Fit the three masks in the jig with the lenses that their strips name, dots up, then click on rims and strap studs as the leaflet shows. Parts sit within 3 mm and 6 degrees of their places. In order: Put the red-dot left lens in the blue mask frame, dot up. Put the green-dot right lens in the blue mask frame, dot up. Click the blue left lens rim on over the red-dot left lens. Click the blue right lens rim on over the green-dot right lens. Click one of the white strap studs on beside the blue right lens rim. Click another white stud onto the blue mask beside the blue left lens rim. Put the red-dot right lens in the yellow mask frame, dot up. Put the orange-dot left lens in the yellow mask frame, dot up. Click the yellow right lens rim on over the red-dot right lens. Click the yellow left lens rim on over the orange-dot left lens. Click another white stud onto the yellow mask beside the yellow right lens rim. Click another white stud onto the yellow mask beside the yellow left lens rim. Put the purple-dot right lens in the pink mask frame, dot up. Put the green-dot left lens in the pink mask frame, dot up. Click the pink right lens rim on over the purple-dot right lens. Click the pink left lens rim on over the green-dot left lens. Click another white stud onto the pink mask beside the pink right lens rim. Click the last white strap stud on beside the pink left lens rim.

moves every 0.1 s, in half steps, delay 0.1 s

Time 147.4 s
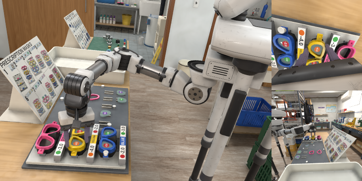C527 R464639404499600500411499454057e493586490

hold
R500510500
R500496500
R500492500
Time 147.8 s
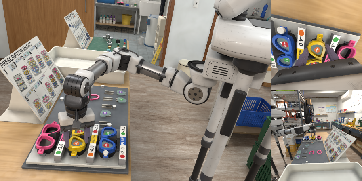C527 R464640404500600500411500454057e493586490

hold
R500494500
R500496500
hold
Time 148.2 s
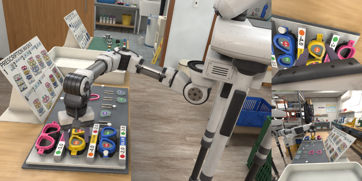C527 R464639404500600500411500454057e493586490

hold
hold
R500504500500502500500
R500508500500504500510
R500508500500502500506
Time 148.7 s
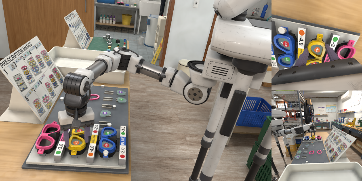C527 R464639404500600500411500455057e493586490

hold
R500500500
R500498500
R499484503
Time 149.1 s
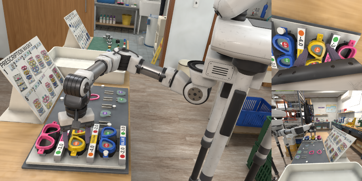C527 R464640404500600500410500456063e493586490

R499468509
R496462542500504500500
R494468579500510500481
R490482610500518500500
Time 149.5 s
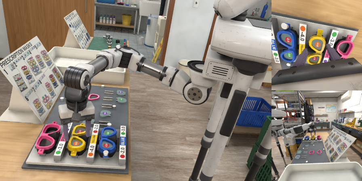C527 R464634409500600500410500457057e495584492

R487492621500524500477
R485500628500528500500
R486502630500530500500
R488510629501530497500
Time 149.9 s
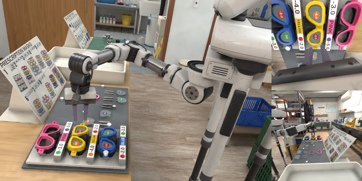C527 R461632434500600499404499473026e504583510

R487520625501530497500
R487536621502526499500
R488546612500518500500e555532559
R492552587500510500500e540536543
